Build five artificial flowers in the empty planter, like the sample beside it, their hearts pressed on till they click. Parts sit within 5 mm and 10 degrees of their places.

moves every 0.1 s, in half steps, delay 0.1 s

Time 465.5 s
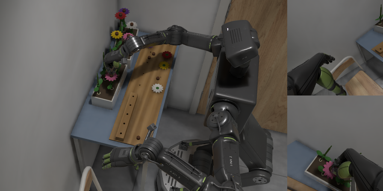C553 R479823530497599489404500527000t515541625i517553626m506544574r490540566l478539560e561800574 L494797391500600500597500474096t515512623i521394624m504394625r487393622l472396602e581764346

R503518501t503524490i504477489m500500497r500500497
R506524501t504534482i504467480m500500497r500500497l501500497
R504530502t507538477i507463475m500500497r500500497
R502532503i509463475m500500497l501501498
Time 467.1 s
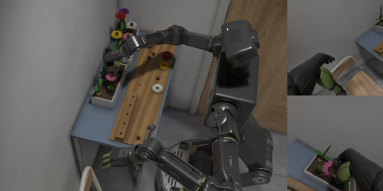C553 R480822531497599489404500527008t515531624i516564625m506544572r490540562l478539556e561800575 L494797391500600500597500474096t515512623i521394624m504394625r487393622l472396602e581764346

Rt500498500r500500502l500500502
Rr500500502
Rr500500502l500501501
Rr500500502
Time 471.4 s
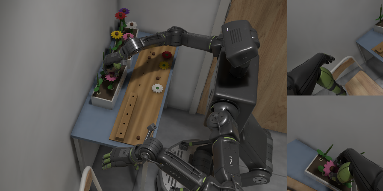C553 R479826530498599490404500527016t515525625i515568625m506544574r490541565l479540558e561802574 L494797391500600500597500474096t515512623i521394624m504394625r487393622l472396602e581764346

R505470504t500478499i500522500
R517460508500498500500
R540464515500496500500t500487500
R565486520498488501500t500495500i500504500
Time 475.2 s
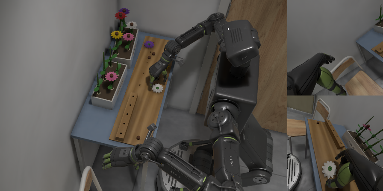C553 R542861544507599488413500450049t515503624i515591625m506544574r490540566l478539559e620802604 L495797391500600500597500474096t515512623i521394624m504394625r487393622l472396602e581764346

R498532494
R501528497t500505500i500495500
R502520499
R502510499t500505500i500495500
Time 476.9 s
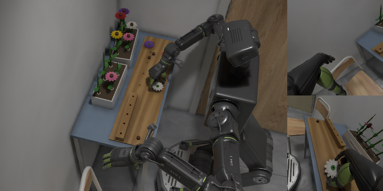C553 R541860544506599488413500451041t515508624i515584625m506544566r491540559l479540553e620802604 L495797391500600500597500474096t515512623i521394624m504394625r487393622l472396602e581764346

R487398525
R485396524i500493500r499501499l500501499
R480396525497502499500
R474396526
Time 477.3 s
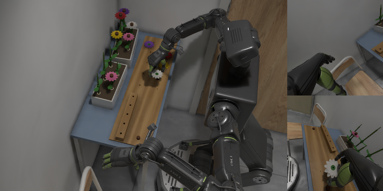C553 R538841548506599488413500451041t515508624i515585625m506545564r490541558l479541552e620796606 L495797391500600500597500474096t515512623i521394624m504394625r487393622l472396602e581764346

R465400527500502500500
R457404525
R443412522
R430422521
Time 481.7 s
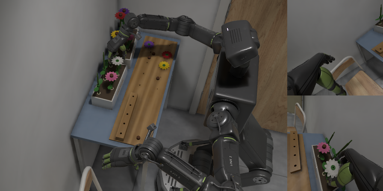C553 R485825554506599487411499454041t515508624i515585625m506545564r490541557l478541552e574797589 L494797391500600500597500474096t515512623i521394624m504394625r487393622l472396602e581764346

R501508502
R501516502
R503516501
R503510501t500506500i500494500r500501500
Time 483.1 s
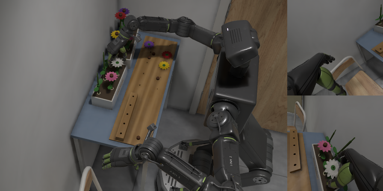C553 R485829554506599487411499454048t515504624i515589625m506544570r490541561l478540556e574799589 L494797391500600500597500474096t515512623i521394624m504394625r487393622l472396602e581764346

Rm500499503r500500502
Rr500500502
R501496502m500500501r500500502l500500501
R502480503r500500502l500500501
R503462505r500500502
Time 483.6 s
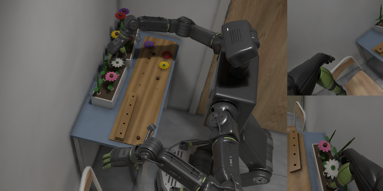C553 R485829554506599487411499454047t515504624i515589625m506543574r490541564l479539559e574799589 L494797391500600500597500474096t515512623i521394624m504394625r487393622l472396602e581764346

R514454510
R529460512500498500500t500505500i500494500
R554480513500488500500t500512500i500488500
R574502512500476500500
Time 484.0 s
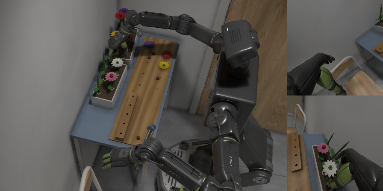C553 R488821555506599488412499453046t515504624i515588625m506544574r490540566l479539560e575796591 L494797390500600500597500474096t515512623i521394624m504394625r487393622l472396602e581764346

R580518511500468500500t500510500i500488500
R577526510498464501500t500509500i500495500
R575532509498462501500t500509500i500495500
R572536509500462500500t500501500i501495500
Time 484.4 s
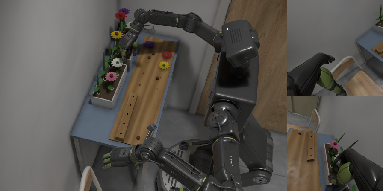C553 R504823558507599489424498436026t515518625i515574625m506544574r490540566l479539560e586798597 L495797391500600500597500474096t515512623i521394624m504394625r487393622l472396602e581764346

R569540508500464500500t501513497i502481496m500500498r500500499l500500498
R566544507500464500500t501505499i501493499m499500500r500499500l501500500
R564548507500464500500t501520495i502483495m500500498r500500498l500500498e535506511
R561550506500464500500t500496501i499508502m500500501r500500501l500500501
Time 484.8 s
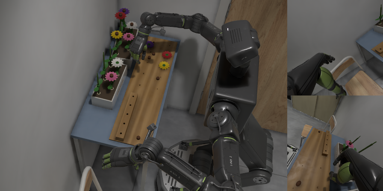C553 R518832559509599492444498417009t516528623i516561623m506544573r490540565l479539559e596802600 L494797391500600500597500474096t515512623i521394624m504394625r487393622l472396602e581764346

R558554506500464500500m500500501l500500501
R555558505500462500500t499489503
R551558505500464500500
R544556505500468500500
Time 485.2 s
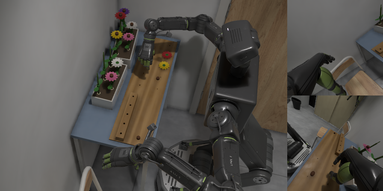C553 R531844561510599495468499405015t515526624i515568625m506544574r490540566l479539559e602804601 L494797391500600500597500474096t515512623i521394624m504394625r487393622l472396602e581764346

R537550505500472500500
R528544503500476500500
R520534502502480499500
R515526502502486499500
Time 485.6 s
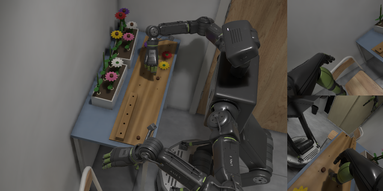C553 R538856562510599498489499401017t515524625i515569625m506544574r490540566l479539560e605807600 L494797391500600500597500474096t515512623i521394624m504394625r487393622l472396602e581764346

R511518502500490500500
R508512502500494500500
R504506500500496500500
R503502501
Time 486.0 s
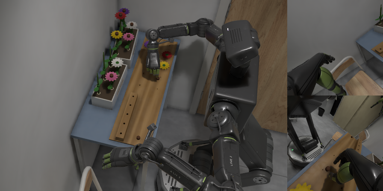C553 R541861562511599499498499400017t515524625i515569625m506544574r490540566l479539560e605809600 L494797391500600500597500474096t515512623i521394624m504394625r487393622l472396602e581764346

R503500501
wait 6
R500500500
hold
R500498500
hold
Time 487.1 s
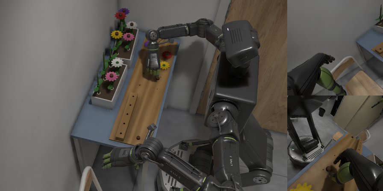C553 R541861562511599499498499400017t515524625i515569625m506544574r490540566l479539560e604809600 L494797391500600500597500474096t515512623i521394624m504394625r487393622l472396602e581764346

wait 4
R506514498501498502500
R510528496
R511534495
R509530499t500508500i500495500
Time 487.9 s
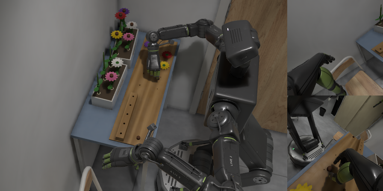C553 R541864561510599500499500400017t515524625i515569625m506544574r490540566l479539560e605810599 L494797391500600500597500474096t515512623i521394624m504394625r487393622l472396602e581764346

R504520500
R503510501t500507500i500495500
R501504502t500506500i500495500
Rt500506500i500495500
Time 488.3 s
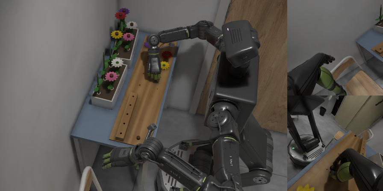C553 R542869561510599500499500400008t515530625i515564625m506544574r490540566l479539560e606811599 L494797391500600500597500474096t515512623i521394624m504394625r487393622l472396602e581764346

Rt500504500i500497500
Rt500505498i500495498r500500499l500500499
Rt500509496i501493497m500500497r500500497l501500497
hold
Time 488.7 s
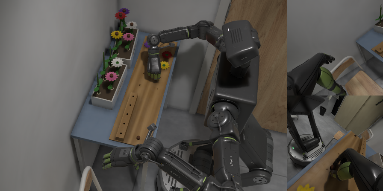C553 R542869561510600500499500400006t515532625i515562626m506544574r490540566l479539559e606811599 L495797391500600500597500474096t515512623i521394624m504394625r487393622l472396602e581764346

R502498499t500510497i501493498m500500497r500500497
R500482500t501510498m500500497r500500497l501500497
R493462500t501508499i501493499m500500497
R476440499500504500500t502506499i501495499m500500497r500501497l500501498
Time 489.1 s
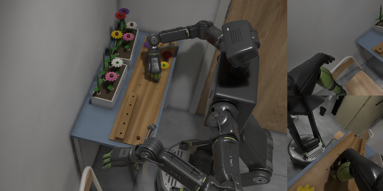C553 R542868561510599500499500400005t514533624i515562625m506544571r490540562l479539556e606811599 L494797391500600500597500474096t515512623i521394624m504394625r487393622l472396602e581764346

R457424496500510500500i501494499
R443418496500516500500e458476498
R436420496500520500500r500501500
R432422494500520500500
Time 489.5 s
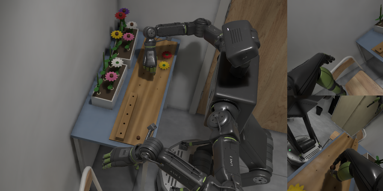C553 R534853560510599499493500400005t515533625i516562626m506544568r490541560l479540554e600807599 L494797391500600500597500474096t515512623i521394624m504394625r487393622l472396602e581764346

R429424493500520500500
R427426494500522500500
R426430495501522502500
R422432493501522502500
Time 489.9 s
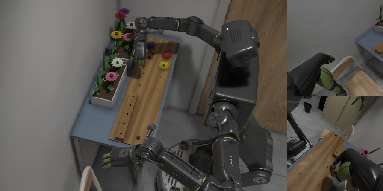C553 R519837559510599497477500403005t515533625i516562626m506544568r490542560l479540554e587803596 L494797391500600500597500474096t515512623i521394624m504394625r487393622l472396602e581764346

R421436491500522500500
R419446492500520500500
R420454494501518502500
R429468493501516502500t500507498i501493498
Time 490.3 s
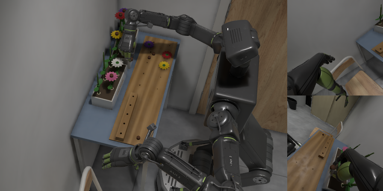C553 R501824557510599495462500407005t515533625i516562626m506544568r490542560l479540554e573796589 L494797391500600500597500474096t515512623i521394624m504394625r487393622l472396602e581764346

R440480495501514502500i501492498
R453494497501512502500t500508498m500500499r499500499l500501500
R463500498501508502500t501507498m500500498l500501499
R476504499501506502500t501506498i500494498m500500499
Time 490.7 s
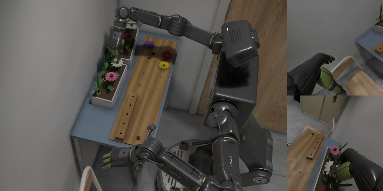C553 R487819556510599495452500412005t515533625i516562626m506544568r490542560l479540554e563790580 L494797390500600500597500474096t515512623i521394624m504394625r487393622l472396602e582764346

R484502501l501500500
R491502501m500500501r500500501
R497500499l500499501
R500500500501502502500
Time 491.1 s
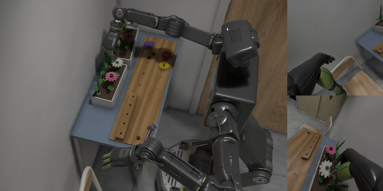C553 R482820555509599495450500413005t515533624i515561626m506544567r490541559l479541554e559789577 L494797391500600500597500474096t515512623i521394624m504394625r487393622l472396602e582764346

hold
hold
hold
hold
hold
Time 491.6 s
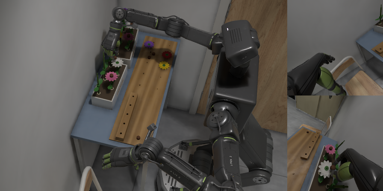C553 R482820555508600495449500414005t515533624i515562626m506544567r490541560l478540554e559789577 L494797391500600500597500474096t515512623i521394624m504394625r487393622l472396602e582764346

R504498502
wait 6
R514506496497500499500
R523516492e517514520
R520520494499500498500
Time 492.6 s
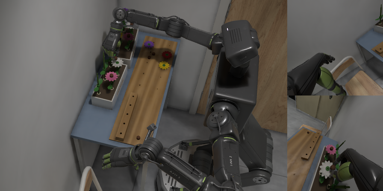C553 R484822554509599494449500414005t515533624i515562626m506544567r490541560l478540554e562791579 L494797391500600500597500474096t515512623i521394624m504394625r487393622l472396602e582764346

R511516498
R506514498
R503508501
hold
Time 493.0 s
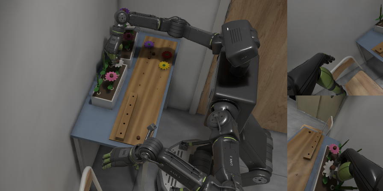C553 R486825554510599494449500414005t515533624i515562626m506544567r490541560l478540554e563792580 L494797391500600500597500474096t515512623i521394624m504394625r487393622l472396602e582764346

hold
R503498501
hold
Rt502508498i501493498m500500501r500500501l501500501
R503500501t503514496i502487496l501500500
Rt502513496i502488496m500500499r500500499
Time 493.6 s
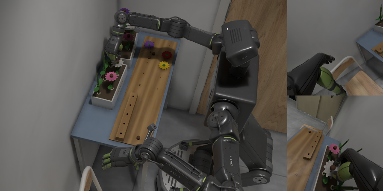C553 R485826554510599494449500414005t515533624i515562625m506544567r490541560l478540555e563793580 L494797391500600500597500474096t515512623i521394624m504394625r487393622l472396602e582764346

R503500501t500504499i500496499m500500499r500500499l500500499
Rt499498500i500501500
Rt499496500i499504500
Rt500495500i500505500
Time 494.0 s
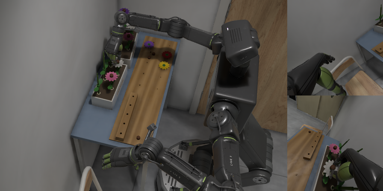C553 R485826554510599494449500414006t515532624i515562626m507544567r490541560l478540554e563793580 L494797391500600500597500474096t515512623i521394624m504394625r487393622l472396602e582764346

Rt500496500
Rm500500502r500500502l500500502
Rm500499504r500499503l501499502
Rr500498503l501499503
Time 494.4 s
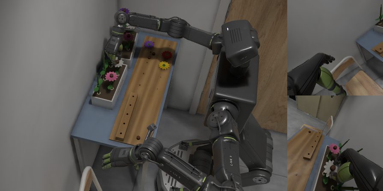C553 R485826554510599494449500414013t515527624i515567626m507544567r490541560l478540554e563793580 L494797391500600500597500474096t515512623i521394624m504394625r487393622l472396602e582764346

R503488501m500499504r500499503l501499503
R503480501m500500502l500500502
R503480501m500500502r500500502l500500502
R503484501m500501502r500500502
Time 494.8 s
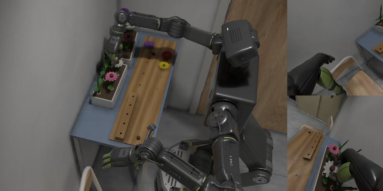C553 R485824554510599494449500414013t515527624i515567626m507543572r490540564l479539558e563792580 L494797391500600500597500474096t515512623i521394624m504394625r487393622l472396602e582764346

hold
hold
hold
Rt500505500i500494500
hold
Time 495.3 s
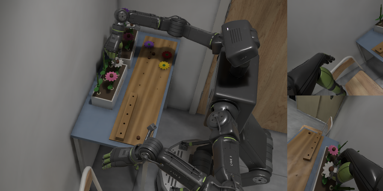C553 R485822553510599494449500414013t515527624i515567626m507544574r490540566l479539559e562791580 L494797391500600500597500474096t515512623i521394624m504394625r487393622l472396602e582764346

Rt500505500i500494500
Rt500505500i500494500
Rt500505500i500494500
Rt500505500i501494500
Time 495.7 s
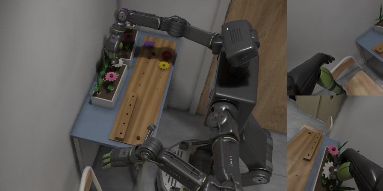C553 R485822553510599494449500414004t515533625i515560626m507544574r490540566l479539559e562791580 L494797391500600500597500474096t515512623i521394624m504394625r487393622l472396602e582764346

Rt500505500i501493500
Rt500505500i501494500
R504502502t500505500
R504510502t500502499i500497499
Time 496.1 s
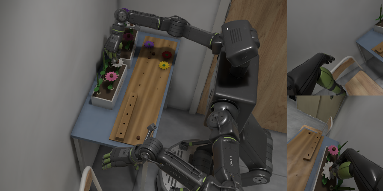C553 R485822553510599494449500414000t515539625i516553626m507544574r490540566l479539559e562791580 L494797391500600500597500474096t515512623i521394624m504394625r487393622l472396602e582764346

R503516501t501512496i502488496m500500499r500501499l500501499
R503518501m500500497r500500497l501500497
R502524503500500500500t502517495i502488495
R502530503m500500497r500500497l501501498
